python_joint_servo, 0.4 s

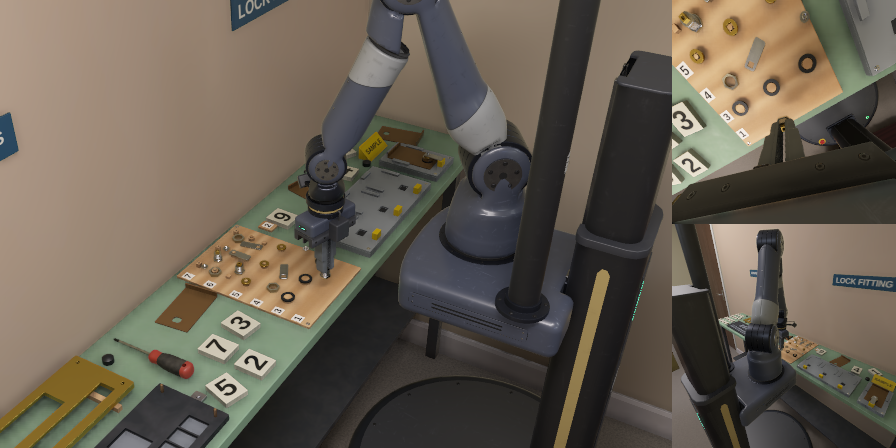R joints -31 34 121 1 26 48, 311 152 68, -1 0 -100, -30 -95 0, 7. Torso joints 473. Base. Camera -260 1253 1008, 37 -74 -57, -89 -46 2
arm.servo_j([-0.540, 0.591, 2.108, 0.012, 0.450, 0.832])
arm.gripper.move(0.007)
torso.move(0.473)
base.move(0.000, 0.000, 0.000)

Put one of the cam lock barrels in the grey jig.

arm.servo_j([-0.241, 0.543, 2.184, -0.004, 0.428, 0.451])
arm.gripper.move(0.000)
